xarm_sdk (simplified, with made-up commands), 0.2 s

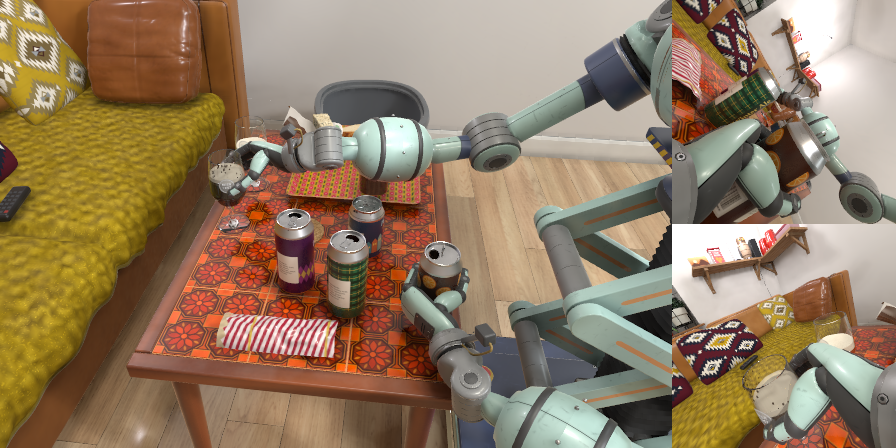R 809 -196 108, 74 38 -56, 48 -88 4, 63, tips 16 6 124, 20 83 126, 4 84 125, -13 79 122. L 402 -6 89, -34 -94 7, -94 34 1, 29, tips 14 -11 123, 22 -61 125, 3 -50 126, -12 -57 120. Camera 508 632 641, 8 -80 -60, -99 -11 1
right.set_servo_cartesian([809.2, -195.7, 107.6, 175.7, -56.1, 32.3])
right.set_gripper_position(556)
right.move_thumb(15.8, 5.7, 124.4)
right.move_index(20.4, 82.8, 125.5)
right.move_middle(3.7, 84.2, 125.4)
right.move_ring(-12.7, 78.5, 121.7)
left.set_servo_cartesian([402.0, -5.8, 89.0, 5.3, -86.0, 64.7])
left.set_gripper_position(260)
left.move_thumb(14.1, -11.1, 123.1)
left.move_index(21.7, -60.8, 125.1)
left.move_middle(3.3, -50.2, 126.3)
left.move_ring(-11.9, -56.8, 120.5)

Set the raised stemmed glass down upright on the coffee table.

right.set_servo_cartesian([809.0, -195.6, 107.9, 175.6, -56.1, 32.3])
right.set_gripper_position(441)
right.move_thumb(15.8, 4.7, 124.4)
right.move_index(20.4, 83.8, 125.6)
right.move_middle(3.7, 85.2, 125.4)
right.move_ring(-12.7, 79.5, 121.7)
left.set_servo_cartesian([401.6, -5.6, 88.0, 6.4, -86.1, 63.7])
left.set_gripper_position(153)
left.move_thumb(13.1, -11.1, 123.1)
left.move_index(21.7, -61.8, 125.1)
left.move_middle(3.3, -51.2, 126.3)
left.move_ring(-11.8, -56.7, 120.5)
